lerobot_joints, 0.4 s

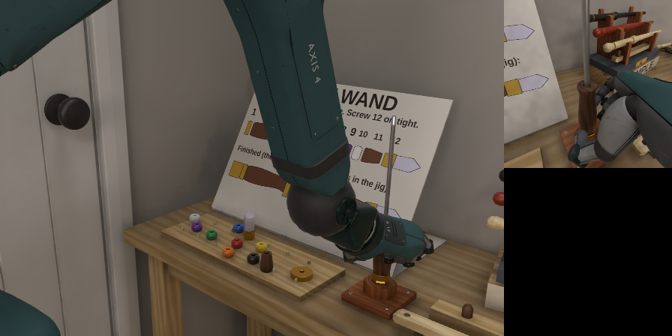R joints 29 48 113 -33 56, 613 -265 63, 62 23 -76, 34 -94 -1, 28, tips 16 18 106, 17 76 107, 6 45 69. Torso joints 632. Camera -128 -325 434, 90 32 -31, 33 -94 0
{"j1.pos": 29.0, "j2.pos": 48.2, "j3.pos": 112.6, "j4.pos": -33.5, "j5.pos": 55.5, "grip.pos": 29, "thumb_x.pos": 15.8, "thumb_y.pos": 17.7, "thumb_z.pos": 106.3, "index_x.pos": 16.7, "index_y.pos": 76.4, "index_z.pos": 107.5, "middle_x.pos": 6.4, "middle_y.pos": 44.5, "middle_z.pos": 69.4, "t1.pos": 631.9}

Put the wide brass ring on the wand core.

{"j1.pos": 30.0, "j2.pos": 39.9, "j3.pos": 116.9, "j4.pos": -29.5, "j5.pos": 55.5, "grip.pos": 27, "thumb_x.pos": 16.4, "thumb_y.pos": 17.3, "thumb_z.pos": 106.3, "index_x.pos": 16.3, "index_y.pos": 75.6, "index_z.pos": 107.9, "middle_x.pos": 6.4, "middle_y.pos": 43.3, "middle_z.pos": 73.9, "t1.pos": 631.9}
